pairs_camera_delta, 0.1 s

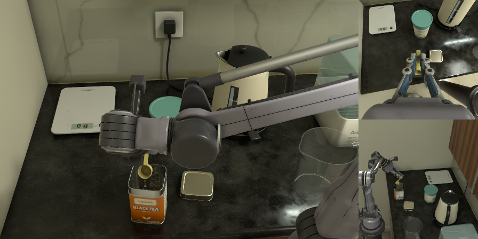R -65 40 745, 6 10 99, 99 8 -7, 9. Camera 714, 1 -77 -63

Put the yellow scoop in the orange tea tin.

position x=-1 y=+29 z=+23 rotation rx=-0.1 ry=-0.1 rz=+0.0 grip=-3
